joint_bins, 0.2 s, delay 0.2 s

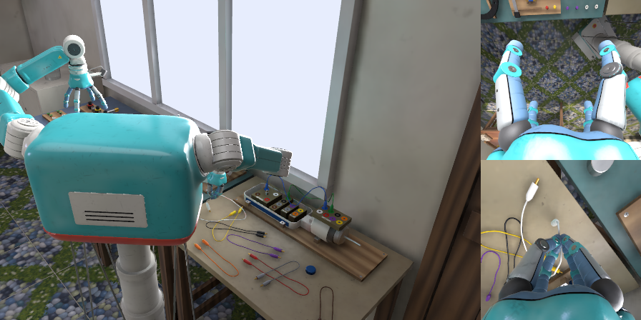R joints 46 42 -64 89 68 -70 91, 441 -198 71, -1 18 -98, 76 -63 -12, 0, tips 0 -6 125, 5 0 127, 0 6 124, -4 0 123. L joints 78 62 -41 108 -77 115 -24, 406 259 474, 0 0 -100, 0 -100 0, 126, tips 0 73 123, 73 0 123, 0 -73 123, -73 0 123. Torso joints 569. Base. Camera -930 -368 1046, 86 4 -50, 5 -100 2

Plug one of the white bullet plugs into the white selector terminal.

124 127 128 117 129 135 115 0 128 128 128 128 128 128 128 128 128 128 128 128 128 128 128 128 128 128 128 255 128 128 128 128 128 128 128 128 128 128 128 128 128 128 128 128
